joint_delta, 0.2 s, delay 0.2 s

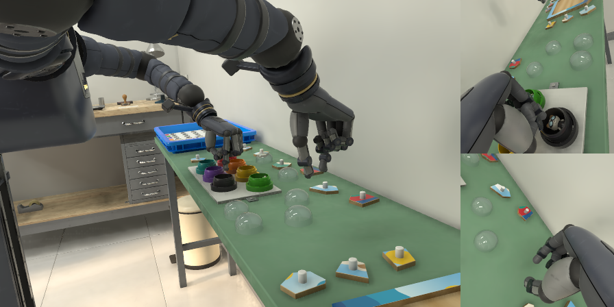R joints 107 82 -115 122 75 -47 21, 471 -310 137, 0 0 -100, 91 42 0, 12, tips 15 28 124, 15 66 125, 7 44 74, -10 41 66, -21 39 60. L joints 81 51 -108 123 51 -26 36, 422 48 63, 0 -24 -97, -54 82 -20, 0, tips 21 -44 80, 18 -47 124, 6 -43 74, -10 -40 66, -22 -39 60. Torso joints 666. Base. Camera 179 -829 301, 27 94 -22, 95 -30 -8

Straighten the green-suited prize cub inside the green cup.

R500500500499501500499501t500500500i500500500m500500500r500500500l500500500 L491492504498492500504500t500500501i500499501m500500500r500500500l500500500 B500500500
